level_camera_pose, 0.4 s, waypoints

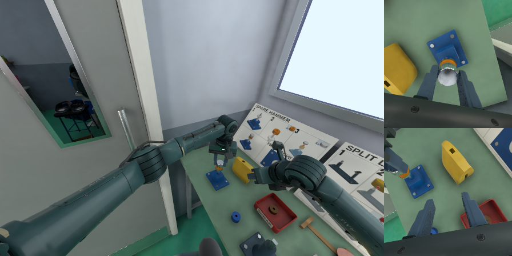R 249 422 307, -5 83 55, 99 -1 11, 46. L 130 461 405, 1 100 1, -97 1 22, 32. Base. Camera 590, 0 55 83, 100 0 0
R562606327495583555599499511046 L532615351501600501403501522032 B500500500

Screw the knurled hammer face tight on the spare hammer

L533615351500600501454499589022
